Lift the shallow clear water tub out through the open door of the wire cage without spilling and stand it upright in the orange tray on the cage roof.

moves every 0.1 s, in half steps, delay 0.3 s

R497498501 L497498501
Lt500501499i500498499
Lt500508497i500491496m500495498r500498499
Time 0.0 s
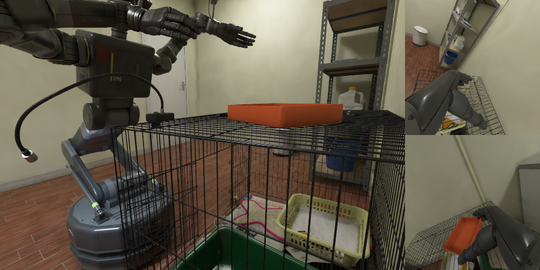C510 R492454400582546533540494409096t515488623i521606624m504606625r487607622l472604602e394457350 L551430478568536436434489425096t515512623i521394624m504394625r487393622l472396602e480394561

Lt499515492i500484491m500490494r500492495l499495497
Lt501520487i500479485m500482487r500485490l499489492
Lt501516487i500484488m500482486r500483488l498483485
Lt499510491i500490490l499487488
Lt499505495m500493495r500492494
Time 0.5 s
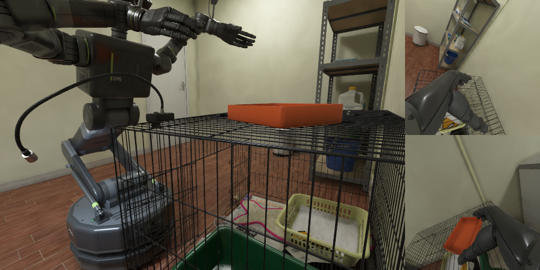C510 R492454400582546533540494409096t515488623i521606624m504606625r487607622l472604602e394457350 L551430478568536436434489425096t515520620i521388622m504389623r487390620l472394601e480394561

Lt500501498i500498497m500497498r500494495l499496495
Ll499497496
R497498498 L500502504501500503500
R494498494 L501512510500502507500
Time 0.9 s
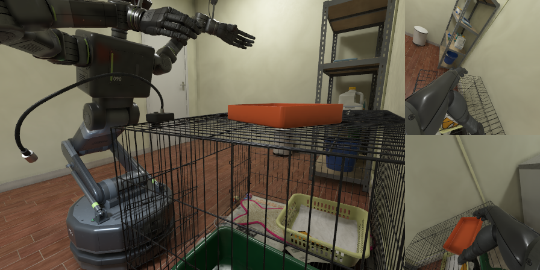C510 R492454400582546533540494409096t515488623i521606624m504606625r487607622l472604602e394457350 L551430478568536436434489425096t515536607i521371608m504371609r487373608l470378587e480394561

R489498488 L502532523502504515500
R484498485 L504554535504508524500
R477498476 L503572544506508532500
R473498471 L500582549508508536500
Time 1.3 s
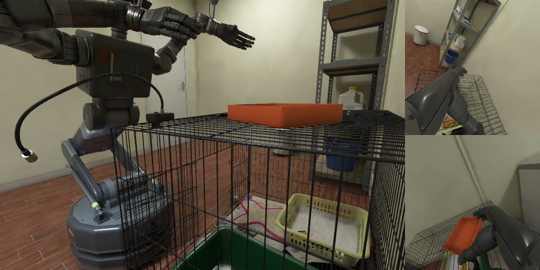C510 R491454400582546533540494408096t515488623i521606624m504606625r487607622l472604602e394457350 L551431478567537436435489425096t515536606i521370607m504369608r487369604l470377586e480395562

R469496464 L493586552510508537500
R465496459 L486588552511508538500e493540538
R461498454 L480588551511508538500e488530530
R457498452 L476590553514508537500e487522525
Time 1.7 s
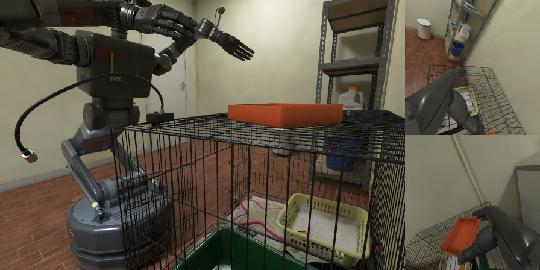C510 R488454395582547533540494408096t515488623i521606624m504606625r487607622l472604602e386458349 L552445486554552434434477428096t515536606i521370607m504369608r487369604l470377586e481404571

R457498449 L470590555511508538500e484520521
R457498449 L465590559511506538500
R455498448 L460590560509506539500
R455498448 L458588559507508538500
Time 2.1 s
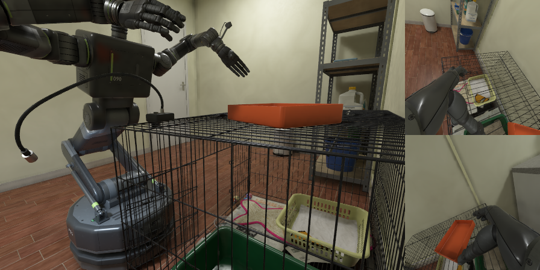C510 R481454387582546533540494408096t515488623i521606624m504606625r487607622l472604602e372458348 L548464497534568436437466430096t515536606i521370607m504369608r487369604l470377586e479412578

R456498446 L458590559505508536500
R457498449 L458592559504510535500
R458498450 L456596558500510533500
R461498454 L459598554496510533500
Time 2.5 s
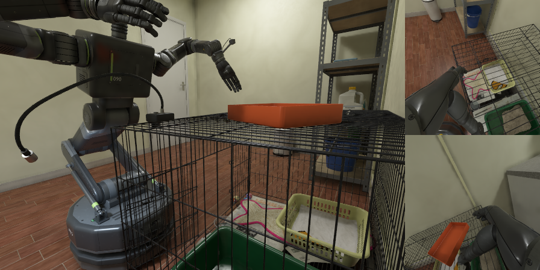C510 R472454376582546533540494408096t515488623i521606624m504606625r487607622l472604602e355457350 L540483508512578438444454431096t515536606i521370607m504369608r487369604l470377586e475415582

R465498459 L465600549493512529500
R469498464 L470602540489512524500
R472498466 L473604535487512520500
R475498472 L475604529486512515500
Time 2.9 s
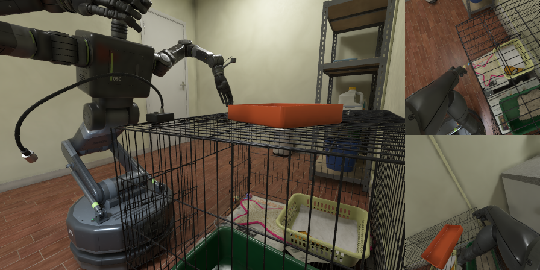C510 R464454366582546533540494409096t515488623i521606624m504606625r487607622l472604602e341455355 L531502519489578438452441435096t515536606i521370607m504369608r487369604l470377586e473417584

R481498481 L477600526485512509500
R487498487 L477600521484512506500
R493498493 L478598517486510503500
L475600513487508499500
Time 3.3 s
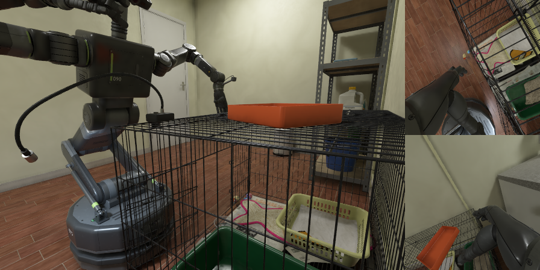C510 R459454359582546533540494409096t515488623i521606624m504606625r487607622l472604602e333454358 L525523526473569433456429445096t515536606i521370607m504369608r487369604l470377586e478425585

L475602506487506494500
L474604500489506491500
L478606491491506487500
L480602483495506482500
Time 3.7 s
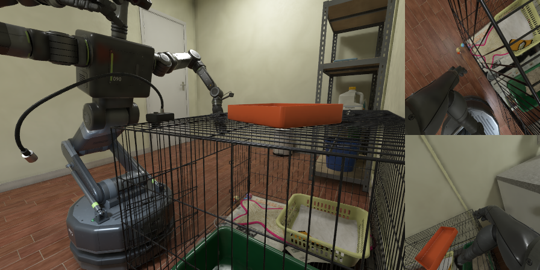C510 R457454357582546533540494408096t515488623i521606624m504606625r487607622l472604602e331453360 L520543529466560428455422456096t515536606i521370607m504369608r487369604l470377586e484435586

L483596475497506479500
L487584473499506478500
L487572473499504478500
L488562474502502478500
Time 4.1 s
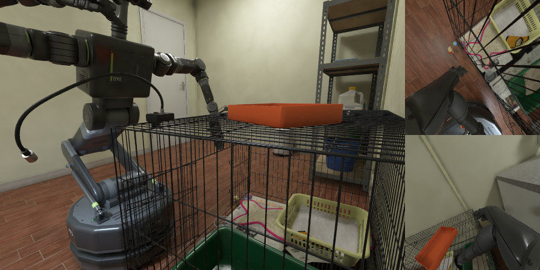C510 R457454358582546533540494408096t515488623i521606624m504606625r487607622l472604602e331453360 L516564527467558425447423464096t515536606i521370607m504369608r487369604l470377586e492450583

L488558474503502476500
L490556470504502474500
L485556467503502473500
L486552463503502473500
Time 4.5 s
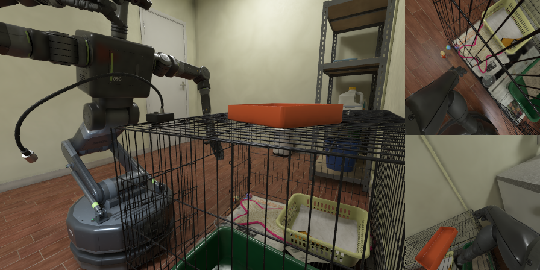C510 R457454358582546533540494408096t515488623i521606624m504606625r487607622l472604602e331453360 L513580521473562426435432467096t515536606i521370607m504369608r487369604l470377586e499463577

L484550462504502472500
L485548460505500470500
L486548455504500467500
L487546454504498467500e496580446
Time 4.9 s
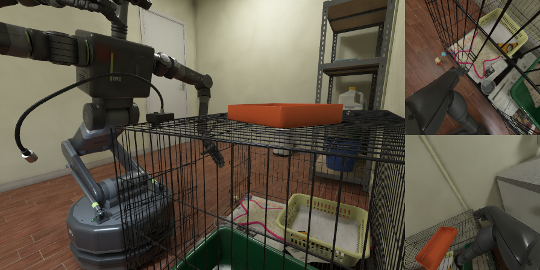C510 R457454357582546533540494408096t515488623i521606624m504606625r487607622l472604602e331453360 L512590516482567427425444467096t515536606i521370607m504369608r487369604l470377586e502475570

L486542451507498467500
L484542450508496465500
L483538452509496463500
L483534452509494463500
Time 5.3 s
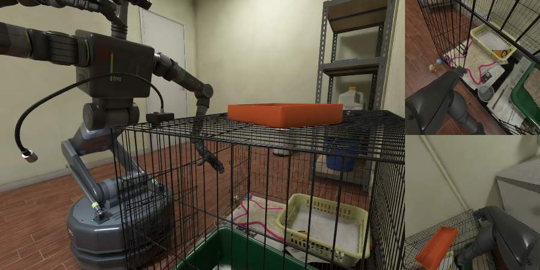C510 R457454357582546533540494408096t515488623i521606624m504606625r487607622l472604602e331453360 L509601506498571430413464466096t515536606i521370607m504369608r487369604l470377586e502491561

L485524460509496470500
L489516472506496480500
L494508487
L496502495500498496500
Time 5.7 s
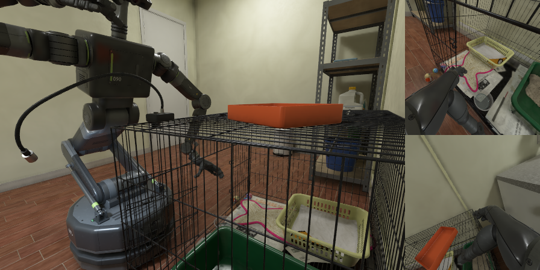C510 R457454357582546533540494408096t515488623i521606624m504606625r487607622l472604602e331453360 L507610497518573434408488462096t515536606i521370607m504369608r487369604l470377586e497507549

hold
L498498499500500500500
hold
hold
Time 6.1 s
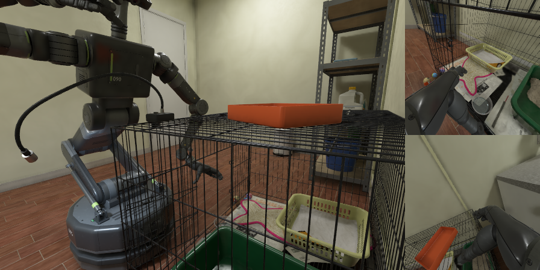C510 R457454357582546533540494408096t515488623i521606624m504606625r487607622l472604602e331453360 L506612493526573437408498460096t515536606i521370607m504369608r487369604l470377586e493513544

hold
R499496502
R498496503
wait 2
R499496502
hold
R499500502 L499500502
R502514501e504514498 L498514503502500501500e495514508
R503534499502500501500e506536494 L494532506e491536518
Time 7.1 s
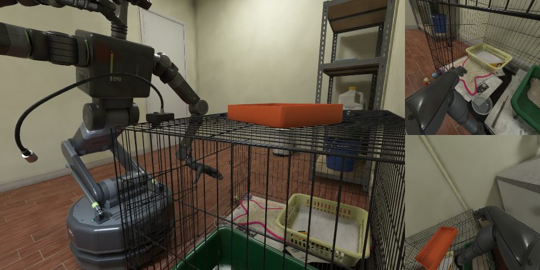C510 R457454357582546533540494408096t515488623i521606624m504606625r487607622l472604602e331453360 L506612493526573437408498460096t515536606i521370607m504369608r487369604l470377586e493513544

R504554498e507556493 L493550507e491556522
R504562498502500501500e503560495 L496558502500500500500e492564521
R500556500e502554497 L499556502e495562518
R499548502e499548497 L502550501500500500500e497558519
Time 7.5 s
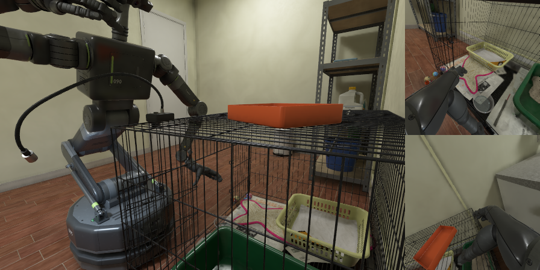C510 R457457357582547533540495408096t515488623i521606624m504606625r487607622l472604602e332456359 L505615493525574438408498460096t515536606i521370607m504369608r487369604l470377586e492516546

R498540503e498542499 L503542499e499554521
R497532505498500499500e496534502 L502536497498500499500e499552521
R494518506498500499500e497528505 L505522496e503544525
R493500507 L508506495497500498500e498526525
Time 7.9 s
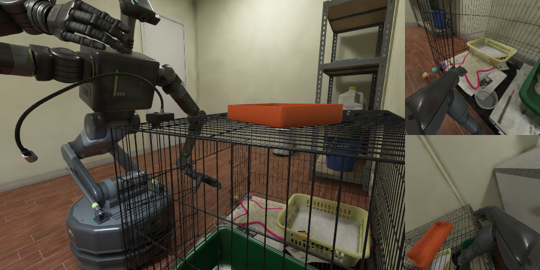C510 R458471357582547533540496408096t515488623i521606624m504606625r487607622l472604602e332467358 L505628494525575438408497460096t515536606i521370607m504369608r487369604l470377586e491529549

R494490506499498497500 L507494497
hold
R499500502498500499500
hold
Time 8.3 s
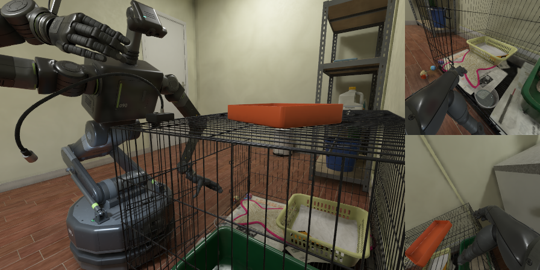C510 R457474357582547533540495408096t515488623i521606624m504606625r487607622l472604602e331473359 L506632493526574437408498460096t515536606i521370607m504369608r487369604l470377586e491537554

hold
L506506494501502498500t500499501i500501501m500501500r500502502l500499499
L512512489503502499500t500496503i500503502m500502501r500504503l501500501
L523524474504506500500t500499500i500500501m500501500
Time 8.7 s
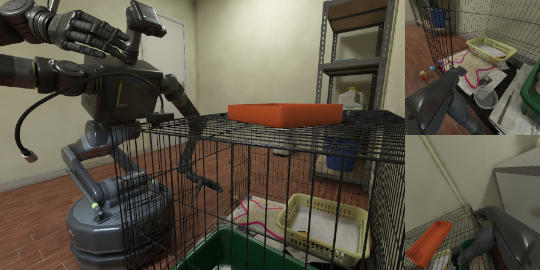C510 R457473358582546533540494409096t515488623i521606624m504606625r487607622l472604602e331472360 L506632493526573437408498460096t515536606i521370607m504369608r487369604l470377586e490537555

L531534465506508502500t500495504i500502502m500502501r500503503l501502502
L541544457506508502500t500500501i500501501m500501502l500500501
L545552455506508502500i500502501m500499500r500503503l501502503
L548558454506508499500t500492505i500506504m500503502
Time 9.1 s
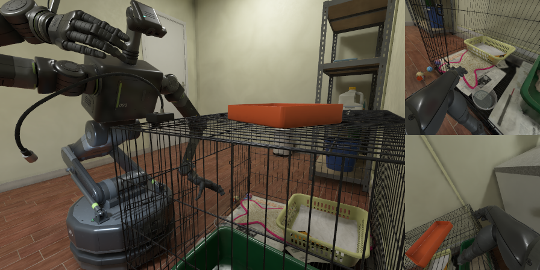C510 R457474358582546533540494409096t515488623i521606624m504606625r487607622l472604602e331472359 L509635489524575438407499463096t515534608i521371608m504371609r487372607l470377586e491538553

L546560458506506499500t500497503i500504504m500505504r500503502l501503503
L541562462t500497503i500503503
L536562469i500503503m500504504r500503502l501502502
L527554479t500499501m500504503
